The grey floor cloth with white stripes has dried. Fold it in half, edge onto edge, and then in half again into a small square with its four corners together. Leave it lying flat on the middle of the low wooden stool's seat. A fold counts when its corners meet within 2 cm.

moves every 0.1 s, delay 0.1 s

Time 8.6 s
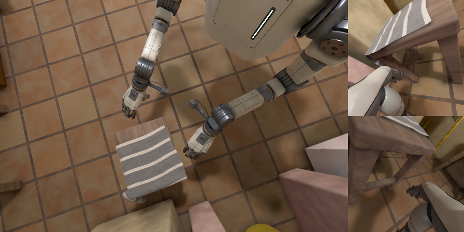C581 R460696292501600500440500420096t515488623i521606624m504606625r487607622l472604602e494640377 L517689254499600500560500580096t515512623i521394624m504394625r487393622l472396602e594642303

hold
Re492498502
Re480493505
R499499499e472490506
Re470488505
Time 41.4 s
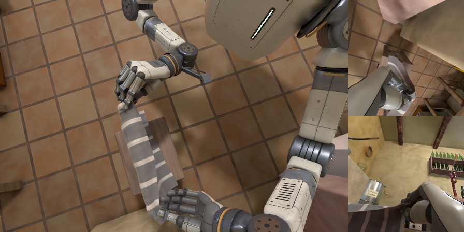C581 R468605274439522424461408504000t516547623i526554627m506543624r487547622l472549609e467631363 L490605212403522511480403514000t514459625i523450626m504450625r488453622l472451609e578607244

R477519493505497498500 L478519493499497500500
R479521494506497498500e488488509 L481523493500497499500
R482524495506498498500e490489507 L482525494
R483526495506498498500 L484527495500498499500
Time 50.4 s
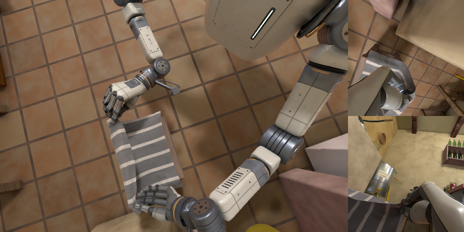C581 R452635270447537424457411487000t516548623i526554627m506544624r487547622l472549609e461624371 L473631208403524504477404513000t514459625i523450626m504450625r488453622l472451609e565614250

R505505501503499499500 L506507501503501494500
R508509502505499499500 L509511502505501492500
R511511502506499499500 L512514502506502490500
R513512503506498499500 L514515502507502488500
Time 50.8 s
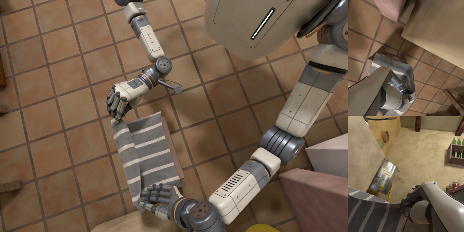C581 R455639271448543426456412480000t516548623i526554627m506544624r487547622l472549609e461624371 L477636209407535508466406508000t514459625i523450626m504450625r488453622l472451609e564612249

R514513504507498498500 L514515503507502488500
R514513504507499498500 L514514504507502488500
R513512503506499499500 L514513504506502489500
R510510503505499499500 L512510503505502492500
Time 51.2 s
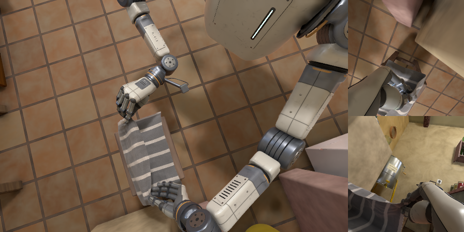C581 R461644273451550429455415472000t516548623i526554627m506544624r487547622l472549609e463625372 L483642210414548514451413500000t514459625i523450626m504450625r488453622l472451609e562609248

R508507502503499499500 L509508502504501494500
hold
R501501500
hold
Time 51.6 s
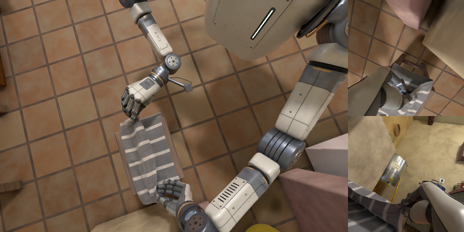C581 R463647273452553430454417468000t516548623i526554627m506544624r487547622l472549609e464626372 L486645211417554517445416497000t514459625i523450626m504450625r488453622l472451609e561608248

L500500500
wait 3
R503500501501500500500 L504501501501500498500
R507501503502500500500 L507502502501500497500e505498497
R512502504503500500500 L510503504502500497500
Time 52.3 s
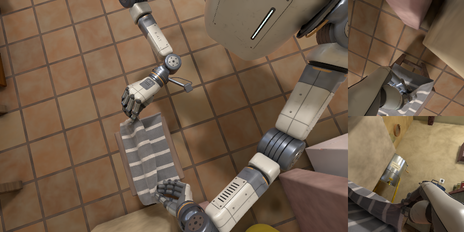C581 R464647273452553430454417468000t516548623i526554627m506544624r487547622l472549609e464627372 L487645211418554518444417497000t514459625i523450626m504450625r488453622l472451609e561608248

R514503504e503502499 L513504505502501497500
R514506505502499500500e504503499 L514508505502501497500
R512509504e505505500 L513511505
R512511504e507506500 L512513504
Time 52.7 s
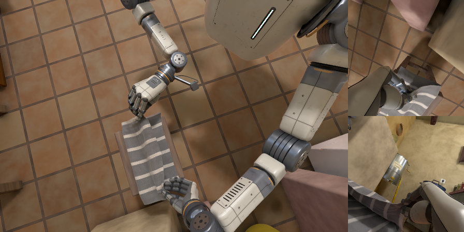C581 R469648275452556432455418465000t516548623i526554627m506544624r487547622l472549609e466628372 L492647213421558520441420495000t514459625i523450626m504450625r488453622l472451609e565609247

R509512503 L510513503
R508512503 L508513503
R507512502 L506513502
R505511502 L505512502
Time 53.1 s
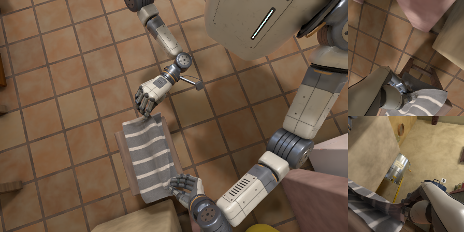C581 R474654277453556432455418464000t516548623i526554627m506544624r487547622l472549609e469630372 L496653215421558520440420495000t514459625i523450626m504450625r488453622l472451609e570613248

R504510502 L505510501
R503508501 L503508501
R501505500 L502505500
R500503500 L501503500
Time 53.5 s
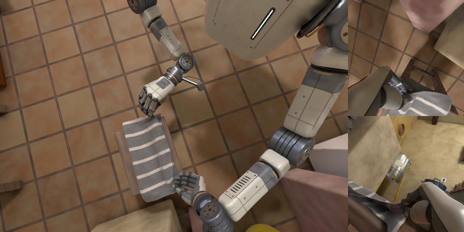C581 R476658278453556432455418464000t516548623i526554627m506544624r487547622l472549609e471632372 L498657215421558520440420495000t514459625i523450626m504450625r488453622l472451609e572615249

hold
hold
hold
L501500501
R501501501
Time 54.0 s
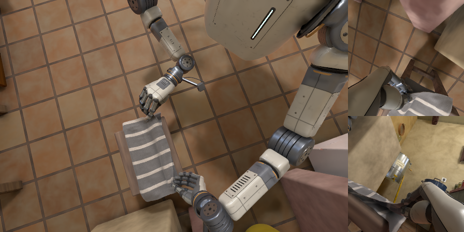C581 R476659277453556432455418464000t516548623i526554627m506544624r487547622l472549609e471632372 L498658215421558520440420495000t514459625i523450626m504450625r488453622l472451609e572615250

R501502501 L502500501
Ri494481491 L502500501t504468484i496518491m500508496
R500501500t501516492i495487494m499501499r500505501l499504501 Lt503478490i497510496m500502498r499495500l499496501
Rt500495499i497500498m499513502r500510500l499511501 Lt501498497i499496499m500492500r500490500l499490501
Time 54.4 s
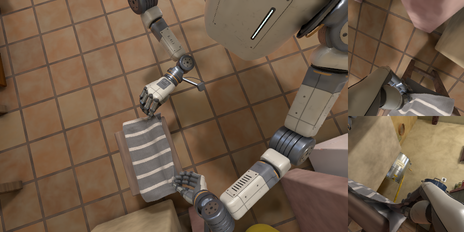C581 R476659278453556432455418464000t516548623i523555627m506544624r487547622l472549609e471632372 L499658216421558520440420495000t514459625i523450626m504450625r488453622l472451609e573616250

Rt500486501i499508499m500519503r499517500l500517500 Lt501512500i499486501m501490500r499482500l499482501
Rt500478502i498511499m499522504r500513500l500513500 Lt502516500i500484499m500485500r500486500l500487500
Rt499475502i498510498m499516502r501508499 Lt502517501i499485499m500488501r500490500l501493499
Rt499488500i499505499m499506499r501505500l501505500 L500500500t500507500i500494499m500493500r501495500l501495499
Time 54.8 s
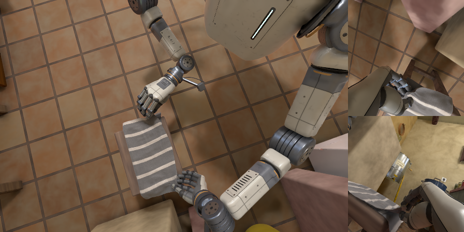C581 R476659278453556432455418464015t516534624i521564626m505563626r487563622l471565609e471632372 L499658216421558520440420495017t515469624i521437626m504438625r487436622l471435610e573616250

Rt499497500i500501500 Lm500497501
Rm500501500 L501501500t500499500i500501501m500497501
R501500502 L502501500
R503501505 L505501500
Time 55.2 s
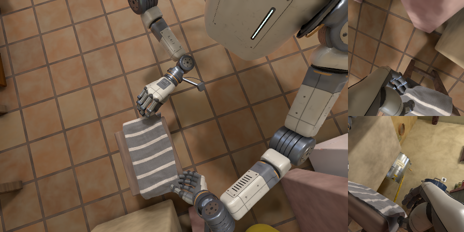C581 R476659278453556432455418464025t515526624i521567625m504566625r488566622l472569609e471632372 L499658216421558520440420495024t515473624i521433625m504435625r488433622l472431609e573616250

R504501508 L508500501m499497501
R504501511 L511499502
R503500514 L514498502
R502500516 L517498502m500501500
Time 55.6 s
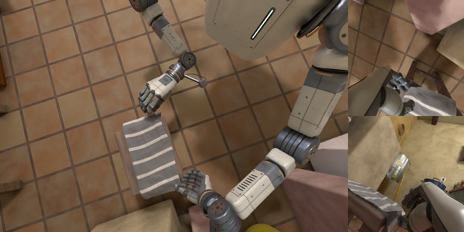C581 R478660282453556432455418464025t515527624i521567625m504566625r488566622l472569609e472632374 L503658216421558520440420495025t515473624i521434626m503432626r488433622l472431609e576616250

R500499518 L520496503
R498498520 L520494504
R497498517 L517494503
R497498513 L513496502
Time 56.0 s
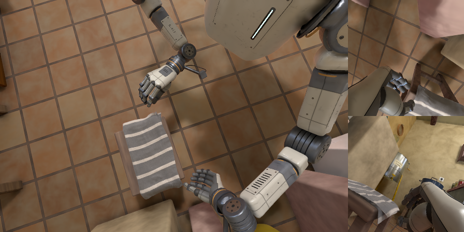C581 R477659290453556432455418464025t515527624i521567625m504566625r488566622l472569609e470629380 L512656217421558520440420495025t515473624i521434626m504433626r488433622l472431609e584618251

R497499507 L507498501
R499500502 L502499501
hold
hold
hold
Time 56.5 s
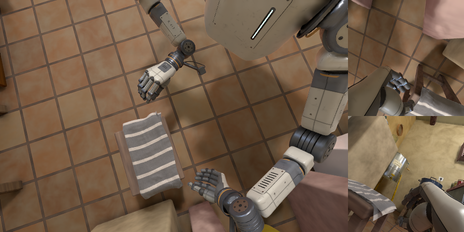C581 R477659292453556432455418464025t515527624i521567625m504566625r488566622l472569609e469627382 L514655218421558520440420495025t515473624i521434626m504433626r488433622l472431609e588618251

Re505501505
Re513503512
Re518504516
Re520505516
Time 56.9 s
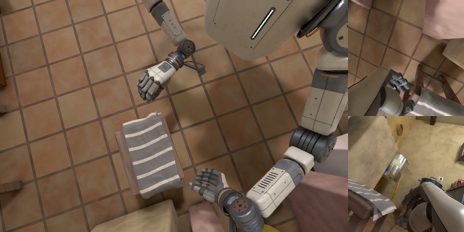C581 R477659292453556432455418464025t515527624i521567625m504566625r488566622l472569609e472628385 L514655218421558520440420495025t515473624i521434626m504433626r488433622l472431609e588618251

Re521504516
Re523504515
Re524503514
Re525503512
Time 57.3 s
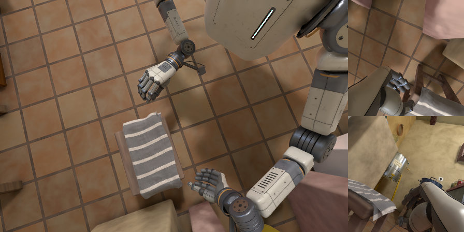C581 R477659292453556432455418464025t515527624i521567625m504566625r488566622l472569609e481630391 L514655218421558520440420495025t515473624i521434626m504433626r488433622l472431609e588618251

R500501501e527503511
Rt500497500i500503500m500504500r500504500l500503500e527502510 Lt500504501i500496500m500496500r500496500l500496500
R498499501503499498500t500492500i500508500m500508500r500509500l500508500e519499509 L501500502497500501500t500507501i500492500m500492500r500492500l500492500
R495497500505498497500r500508500e507495509 L501499506494501502500
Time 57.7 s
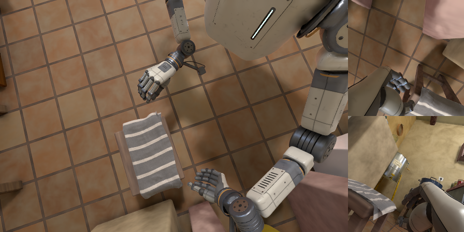C581 R476659293453557432454419464028t514526624i521568625m504568625r488568622l472570609e493631396 L514655218421558520440420496028t515475624i521432626m504431626r488431622l472429609e588618251

R492494500508495495500i500505500e496492510 L502498511490502504500t500505500
R489492501511493493500e486488512 L502498514486503505500
R487490500511492492500e477485510 L503498517484504506500
R487490499511491492500 L503497517484505506500
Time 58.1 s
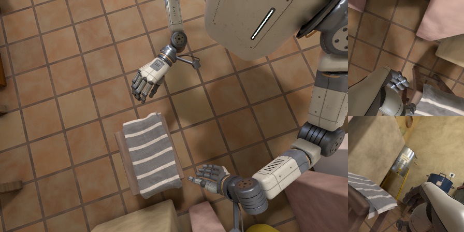C581 R473656293464569437451429449040t514519624i521574625m504574625r488575622l472577609e492627401 L515654223418556513446417512040t515481625i521426626m504425626r488425622l472423609e595620255

R486490499511490492500 L502497517483505506500
R486492498510489492500 L501497518483505506500
R486493497508489494500 L501498518484505506500
R486495497506490496500 L501499517484505505500
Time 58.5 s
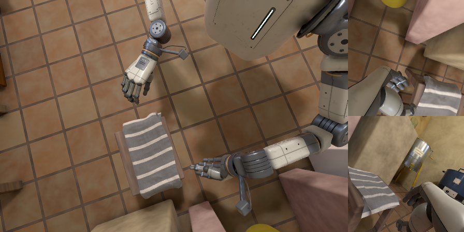C581 R468653292482581445454443432041t514519624i521574625m504574625r488575622l472577609e475618402 L516653230414550505455419537041t515481625i521426626m504425626r488425622l472423609e607622261

R487497496503490498500 L500499516484506504500
R487499495501490500500 L499499515485506504500e515499511
R487500494497489502500 L499499516485506504500
R488501493493488503500 L499500515485506503500
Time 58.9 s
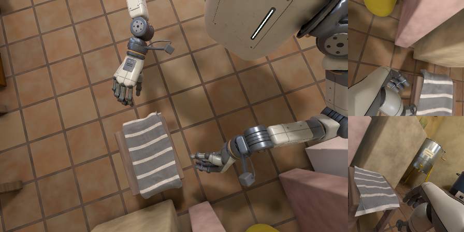C581 R462652291492583446464447423041t514519624i521574625m504574625r488575622l472577609e463607400 L516652237411545501465427559041t515481625i521426626m504425626r488425622l472423609e614622267

R489502493491487502500 L498500514485506502500
R488503494490487502500 L498500515485506502500
R489505495490487502500 L498500514484506501500
R490505495489487502500 L497501513483505500500
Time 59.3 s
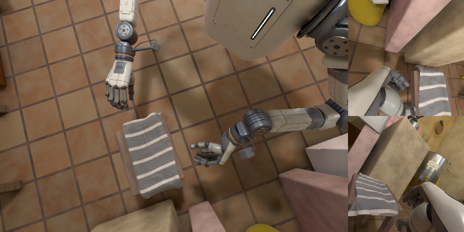C581 R457652287501575434481435426041t514519624i521574625m504574625r488575622l472577609e469614401 L515652243409542500473442577041t515481625i521426626m504425626r488425622l472423609e618623273

R491504493488488502500 L497500513482505500500
R493504493487489502500 L497500514482505499500e501507516
R494504493486490502500 L496500513482504499500e500507515
R495504492486490502500 L496500512482504498500
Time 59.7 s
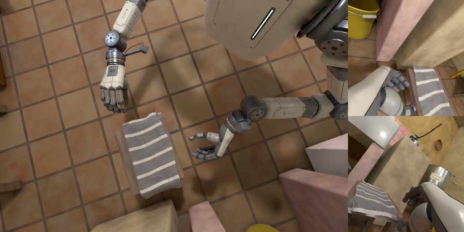C581 R453654284512559420497420440041t514519624i521574625m504574625r488575622l472577609e481631389 L514652250409542494480468593041t515481625i521426626m504425626r488425622l472423609e619627282

R495504492485491501500 L496500512482504498500
R496505493484493501500 L495500513482504497500
R497505493484494501500 L495500514482504496500
R498505493485495501500 L495499514482504496500
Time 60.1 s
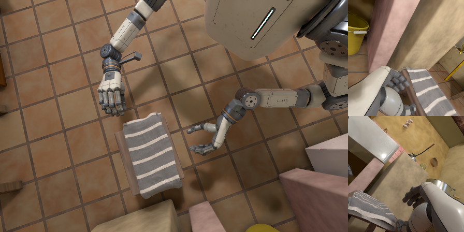C581 R451655280520539410505408461041t514519624i521574625m504574625r488575622l472577609e481636375 L512652255411543488485496599041t515481625i521426626m504425626r488425622l472423609e618631289

R499505494488496500500 L494500514483503496500
R499504496490497500500 L493500515483503495500
R500502498 L493500515484503494500e494505506
L493500517484503494500
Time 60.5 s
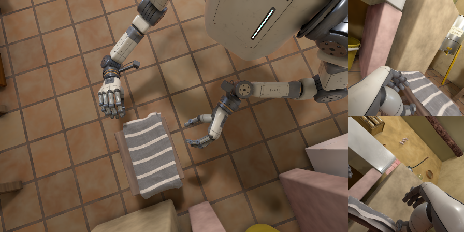C581 R451656278524526406506403475041t514519624i521574625m504574625r488575622l472577609e479637365 L509652261413546482490519598041t515481625i521426626m504425626r488425622l472423609e616633294

R500500500500500500500 L492500518484503494500
L491501519483503494500
L489501519483503494500
L489501519483502494500
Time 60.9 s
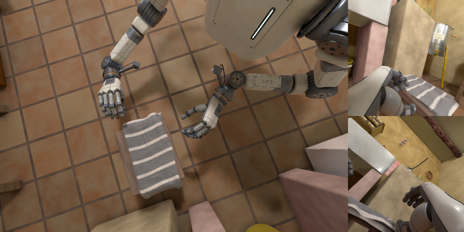C581 R451656278524525406506403476041t514519624i521574625m504574625r488575622l472577609e479637364 L506653269416548473496543590041t515481625i521426626m504425626r488425622l472423609e613635297

L489501520483501494500
L488502519483501494500
L487502517483501494500
L487502515483501494500
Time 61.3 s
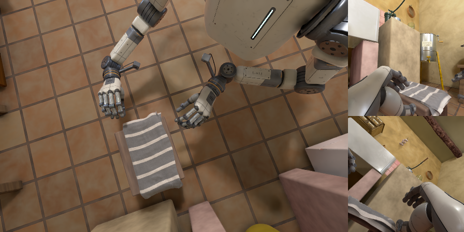C581 R451656278524525406506403475041t514519624i521574625m504574625r488575622l472577609e479637364 L501653276420547462503565576041t515481625i521426626m504425626r488425622l472423609e607638302

L487502514484500494500
L487502514485499493500
L487502513485499492500
L487503513485499491500
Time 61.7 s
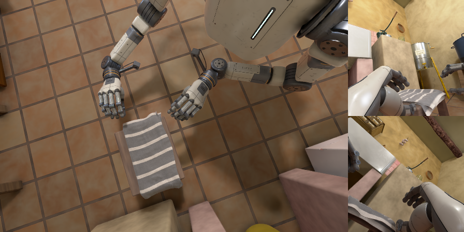C581 R451656278524525406506403475041t514519624i521574625m504574625r488575622l472577609e479637365 L495654282425544450510581557041t515481625i521426626m504425626r488425622l472423609e600641305

L487503512485498490500
L487502511486498490500
L489502509489498492500
L492502507492498494500
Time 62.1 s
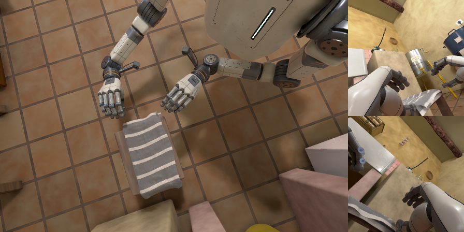C581 R451656278524525406506403475041t514519624i521574625m504574625r488575622l472577609e479637365 L490655287433542438521590539041t515481625i521426626m504425626r488425622l472423609e593642308

L496501503495499497500
L499500501
hold
hold
hold
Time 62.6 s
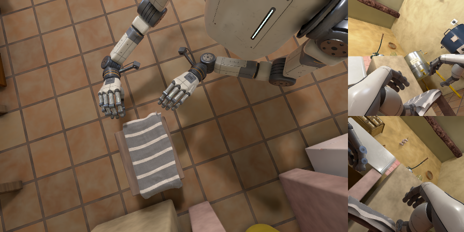C581 R451656278524525406506403475041t514519624i521574625m504574625r488575622l472577609e479637365 L489655288436540435523591533041t515481625i521426626m504425626r488425622l472423609e590643310

R500504500e501505498 L500504500e500504500
R500512500e501513498 L500512500e500512500
R500520500e500519498 L500519500e500519499
R500523500e499521498 L500522500e499521499
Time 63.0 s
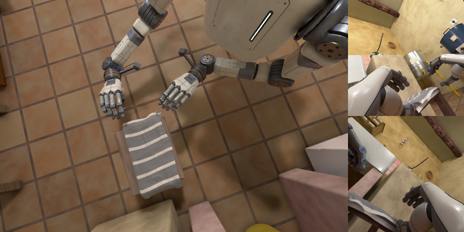C581 R451659278524525406506403475041t514519624i521574625m504574625r488575622l472577609e479640364 L489659288436541435523591534041t515481625i521426626m504425626r488425622l472423609e590645310

R500521500e500521499 L500521500e500521500
R500515499e501519502 L499515500e501518501
L500507500e501510501
Le501502500
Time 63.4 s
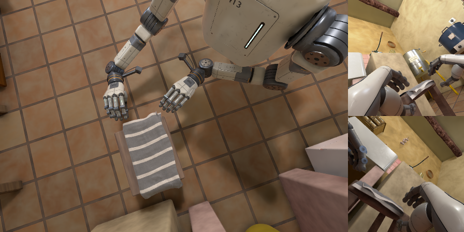C581 R451667278524525406506403476041t514519624i521574625m504574625r488575622l472577609e479648364 L489667288436540435523591534041t515481625i521426626m504425626r488425622l472423609e590654310

R500500501 L500500500
hold
hold
R501500498t501496500i500504500m500504500r500504500l500504500 L498500497t500504500i500495500m500496500r500496500l500495500
R502500496 L496501493t500505500m500495500r500495500
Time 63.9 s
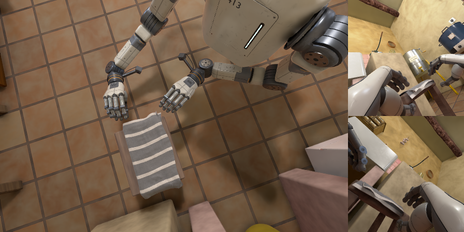C581 R451667278524525406506403475041t514519624i521574625m504574625r488575622l472577609e479649364 L489667288436540435523591534041t515481625i521426626m504425626r488425622l472423609e590654310

R503500494 L494501490
R503500493t500499500 L492500487
R503499492 L491500486
R504499491 L491501487
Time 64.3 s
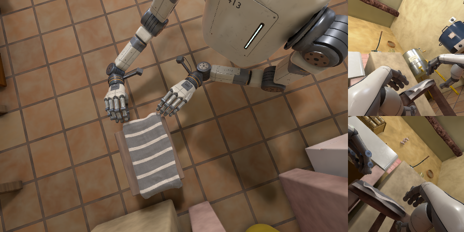C581 R452667275524525406506403475048t515515624i521578625m504578625r488579622l472581609e480649363 L486667284436540435523591534050t515486625i521421626m504420626r488420622l472418609e588655308

R504499490 L491500488
R504499490 L491500488
R504499490 L491499489
R504499491 L492499491
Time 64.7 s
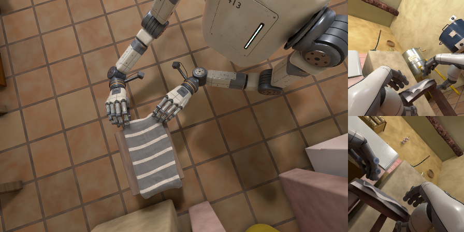C581 R454667271524525406506403475048t515515624i521578625m504578625r488579622l472581609e480649361 L482667279436540435523591534050t515486625i521421626m504420626r488420622l472418609e585655305

R502498494 L493498493
R501496496 L494496495
R501493498 L495493496
R501492500 L496491497
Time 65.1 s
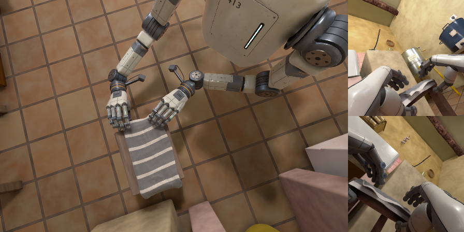C581 R455666268524525406506403475048t515515624i521578625m504578625r488579622l472581609e481650359 L479666276436541435523591534050t515486625i521421626m504420626r488420622l472418609e582655304

R500491500 L496490499
R500491500 L497490499
R499493500 L498492499
R500495500 L499495500
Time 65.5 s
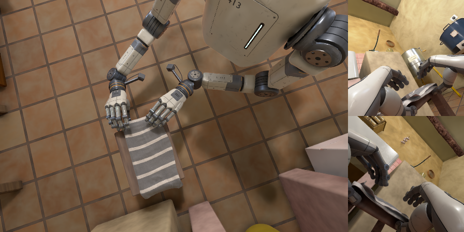C581 R455661268524526406506403475048t515515624i521578625m504578625r488579622l472581609e481650362 L477661275436541435523591534050t515486625i521421626m504420626r488420622l472418609e581655304

hold
R500500500 L500499500
hold
hold
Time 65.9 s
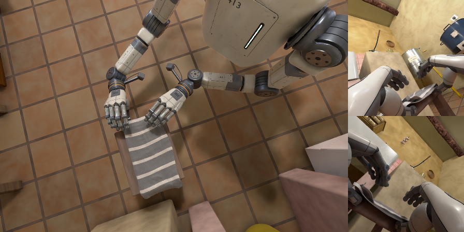C581 R455661268524526406506403475048t515515624i521578625m504578625r488579622l472581609e481650362 L477660275436540435523591534050t515486625i521421626m504420626r488420622l472418609e581655304

Rt500505500i500495500m500495500r500495500l500496500 Lt500493500i500505500m500506500r500505500l500504500
hold
Rt500505500i500495500m500495500r500495500 Li500506500m500506500r500505500
Rt500504500i500495500m500495500r500495500l500496500 Lt500495500i500506500m500506500r500506500l501504500
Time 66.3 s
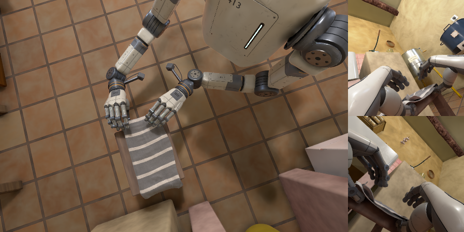C581 R455661268524525406506403475040t515519624i521574625m504574625r488575622l472577609e481650362 L477660275436540435523591534040t515480625i521425626m504425626r488424622l472422609e581655304

Rt500504500i500495500m500495500r500495500l500496500 Lt500495500i500506500m500506500r500506500l501504500
Rt500504500i500495500m500495500r500495500l500496500 Li500506500m500506500r500506500l500504500
Rt500504500i500495500m500495500r500494500l500496500 Lt500495500i500506500m500506500r500506500l500504500
Rt500504500i500495500m500495500r500495500l500495500 Lt500495500i500506500m500506500r500506500l500504500
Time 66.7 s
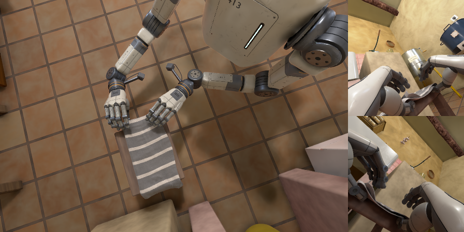C581 R455661268524525406506403475030t515523624i521568625m504568625r488569622l472573609e481650362 L477660275436540435523591534028t515476625i521432626m504432626r488431622l472426609e581655304

Rt500504500i500495500m500495500r500494500l500495500 Lt500494500i500507500m500506500r500506500l500505500
Rt500505500i500495500m500494500r500494500l500495500 Lt500494500i500507500m500506500r500506500l500505500
Rt500505500i500495500m500494500r500494500l500494500 Lt499494499i500507499m500506499r500506500l500505500
Rt499505500i500495500m500494500r500494500l500494500 Lt499493499i500507499m500506499r500506500l500506500
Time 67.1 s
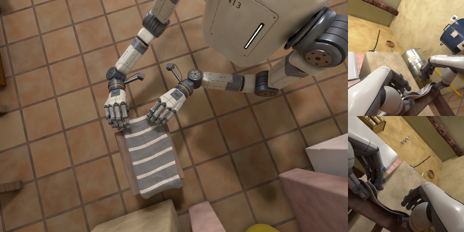C581 R455661268524525406506403475020t516528625i521562626m504562626r488562622l472567610e481650362 L477660275436541435523591534015t516470625i521440626m504439626r488438622l472432610e581655304

Rt500506500i500494500m500494500r500494500l501494500 Lt499493500i500506500m500506500r500506500l500506500
Rt500506500i500494500m500494500r500494500l501494500 Lt499495500m500505500r500506500l500506500
Rt500507500i500494500m500494500r500494500l500494500 Lt499494499i500505500m500505500r500506500l500506500
Rt500508499i500494499m500494499r500494500l500494500 Lt499493499i500506499m500506500r500506499l500506500
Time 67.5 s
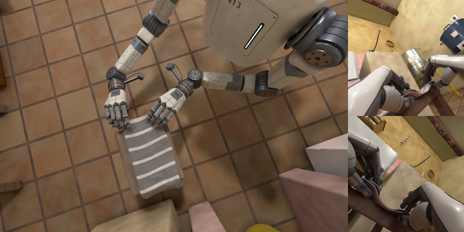C581 R455661268524526406506403475009t515531625i521556626m504555626r488555622l473559610e481650362 L477660275436541435523591534003t516464625i521446626m504446625r488446622l472439610e581655304

R500499499t500509499i500494500m500494500r500494500l500494500 Lt500494500i500506499r500506499l500506500
R499497501501499501500t500510499i500495499m500494500r500495499l500494500 L499499503502500501500m500505500r500505500l500506500
R498495504503498502500t500509499i500496499m500496500l500494500 L499497506504501502500t500493499i500504499m501502499r500503500l501507500
R497494508505497503500t500509499i500496499 L498495509506502504500t501484494i499509496m501505497
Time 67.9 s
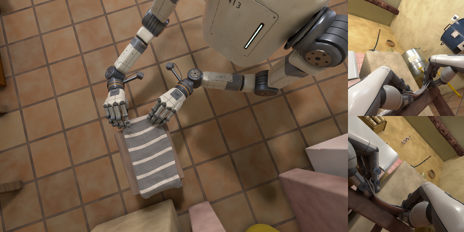C581 R455660269524527407508404474000t515536626i522551626m504549627r487548622l472552610e481650363 L477660275435541436522591535000t515463626i521449626m503451626r488452622l472446610e581655305

R495493511506496503500t501516495i499493498m501495497 L497494511508502506500t503472488i498515493m501508495
R494492512506496504500t503527489i498487495m501492496 L497494513509501507500t504465483i497520491m501511495
R495492512506496504500t504536482i497481491m501489494 L497494513509501507500
R496493510505497503500 L498495510507502506500
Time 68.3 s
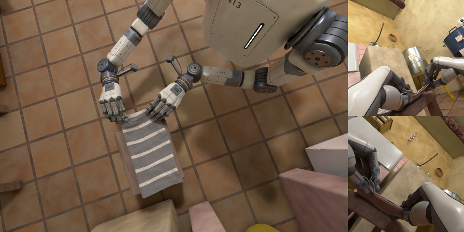C581 R453657274528537411515407466000t515538626i522551626m504548626r487547621l472549610e476647369 L475657281430542442516588546000t515461625i522448626m503452626r488453621l473451610e581655307

R496495507504498502500 L499496507505501504500
Li497520491m501510494
R499499501 L500499501501500500500
hold
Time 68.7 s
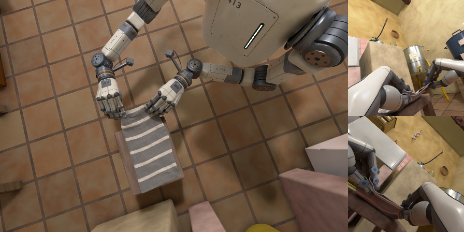C581 R452656276529542414518409462000t515540625i522552626m502546626r487547621l472549610e473644373 L475656283427543446512585551000t515461625i522449626m504452626r488453621l473451610e580655309

hold
R500500500
Le498501487
Le494501472
L500500500e491499466
